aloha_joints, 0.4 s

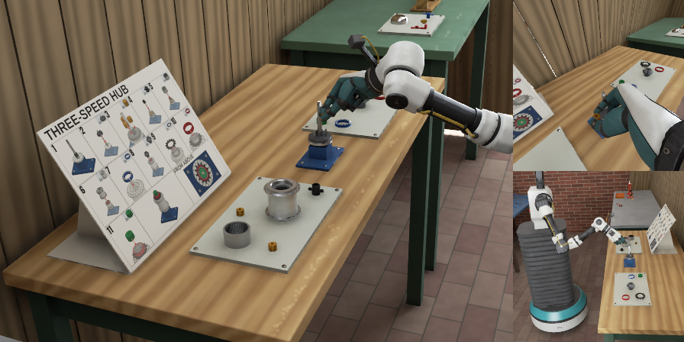R joints 18 29 107 -2 -77 95, 559 -434 140, 65 17 -74, 25 -97 0, 2, tips 15 34 124, 16 57 126, 7 45 63, -10 42 56, -22 42 51. Torso joints 307. Base. Camera 428 1012 735, 18 -88 -45, -98 -17 -6
[0.309, 0.504, 1.871, -0.043, -1.337, 1.655, 0.02, 0.015, 0.034, 0.124, 0.016, 0.057, 0.126, 0.007, 0.045, 0.063, -0.010, 0.042, 0.056, -0.022, 0.042, 0.051, 0.307, 0.000, 0.000, 0.000]

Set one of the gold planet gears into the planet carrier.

[0.308, 0.496, 1.744, -0.206, -1.351, 1.871, 0.00, 0.016, 0.044, 0.121, 0.018, 0.047, 0.122, 0.007, 0.045, 0.063, -0.011, 0.042, 0.056, -0.022, 0.042, 0.050, 0.307, 0.000, 0.000, 0.000]
